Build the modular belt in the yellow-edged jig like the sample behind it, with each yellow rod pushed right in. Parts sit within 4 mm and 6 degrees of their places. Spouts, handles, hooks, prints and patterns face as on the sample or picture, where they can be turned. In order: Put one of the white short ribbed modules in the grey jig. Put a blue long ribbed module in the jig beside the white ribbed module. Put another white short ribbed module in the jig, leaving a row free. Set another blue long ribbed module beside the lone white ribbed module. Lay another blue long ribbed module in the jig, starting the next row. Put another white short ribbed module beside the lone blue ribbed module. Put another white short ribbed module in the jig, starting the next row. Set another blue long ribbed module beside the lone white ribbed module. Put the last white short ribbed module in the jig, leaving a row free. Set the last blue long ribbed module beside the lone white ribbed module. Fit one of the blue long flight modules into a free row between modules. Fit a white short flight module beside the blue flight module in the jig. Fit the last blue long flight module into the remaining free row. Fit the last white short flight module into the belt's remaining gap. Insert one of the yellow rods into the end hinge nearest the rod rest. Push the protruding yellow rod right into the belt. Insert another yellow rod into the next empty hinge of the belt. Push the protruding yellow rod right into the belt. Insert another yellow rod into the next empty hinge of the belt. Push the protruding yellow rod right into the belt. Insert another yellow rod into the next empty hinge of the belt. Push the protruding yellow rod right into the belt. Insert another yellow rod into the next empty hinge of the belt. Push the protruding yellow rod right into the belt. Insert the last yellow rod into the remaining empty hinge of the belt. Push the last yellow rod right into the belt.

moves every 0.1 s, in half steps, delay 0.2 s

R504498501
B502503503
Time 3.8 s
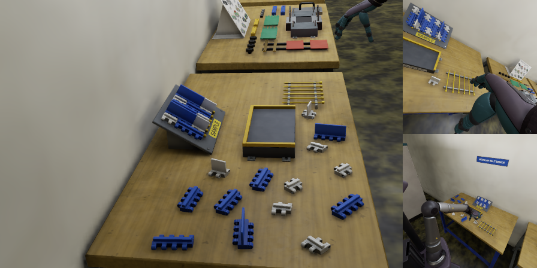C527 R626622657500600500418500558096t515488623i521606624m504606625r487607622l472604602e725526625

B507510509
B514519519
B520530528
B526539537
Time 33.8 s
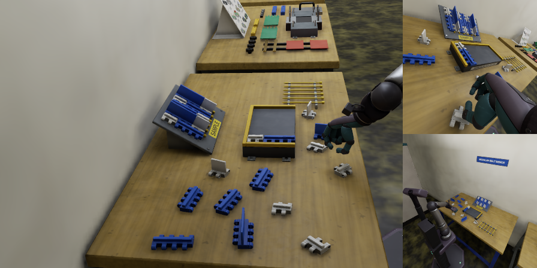C527 R587678550482598489447500585007t518531606i518563608m506543574r490541566l479539559e680577561

R511516493
hold
hold
hold
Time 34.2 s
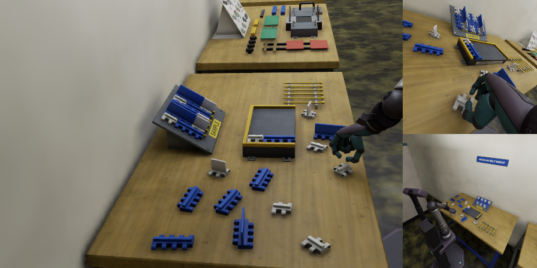C527 R590682547483598489442499582007t518531606i518563608m506543574r490541566l479539560e680577561

R500512502498498500500
R500524502
R500534502500498500500
R500532502500498500500
R502526502
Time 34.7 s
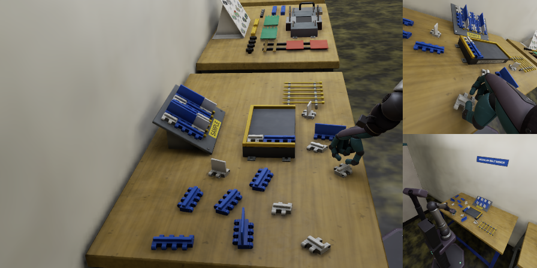C527 R590686547483598488442500581007t518531606i518563608m506543574r490541566l479539560e679578558

R502518502
hold
hold
hold
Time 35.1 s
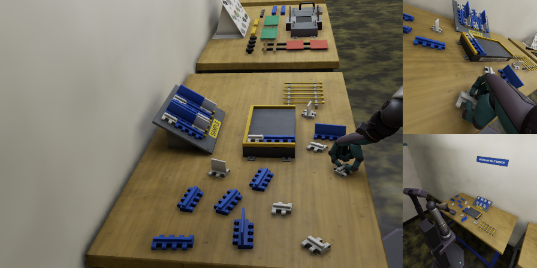C527 R590689547483598488441500581007t518531606i518563608m506543574r490541566l479539560e678579555

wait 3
R500502502
hold
hold
Rt499505500i500495500
hold
Ri500498500
Rt501502499i501498498
Rt502510495i502490494m500500498r500500498l500500498
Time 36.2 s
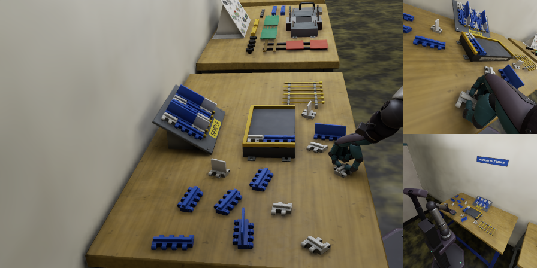C527 R590689547483598488441500581002t517535606i518559608m506543574r490541566l479539560e678579555

Rt503517489i504482488m500500497r500500497l501500497
Rt503518488i504482488m500500497
Rt502519488i504481488m500500497r500500497l501501497
Rt501515491i503484491m500500497r500500497
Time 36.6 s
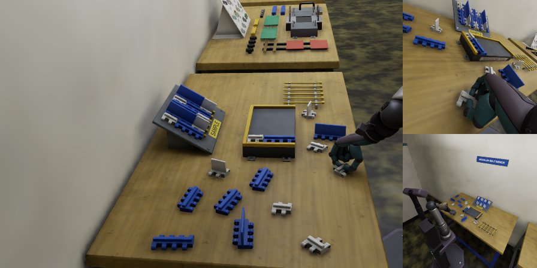C527 R590690547483598488441500581000t518536605i518559607m507543571r490540563l479539557e678579555

Rt500511494i502488494m500500497l500500498
R502498502t500510494i502489494m500500497r500500497l500500498
R502492502i502488494m500500497l500500498
R500480502t500509495i502490495m500500497r500501497l500501498
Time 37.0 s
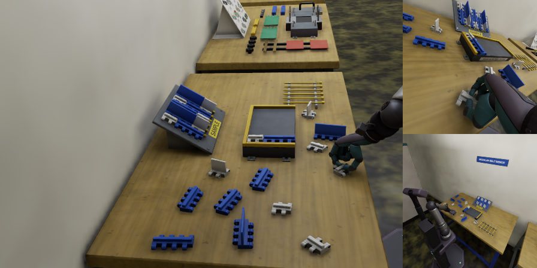C527 R590690547483598488441500581000t518536606i518558607m507544568r490540560l479540554e678579555

R495462505500502500500t500504498i501494497m500500497r500501497l500501498
R490446513500504500500i501495497m500500497l500501498
R474434529500512500500t500503498m500501498r500501498
R458432547500518500500l500501499
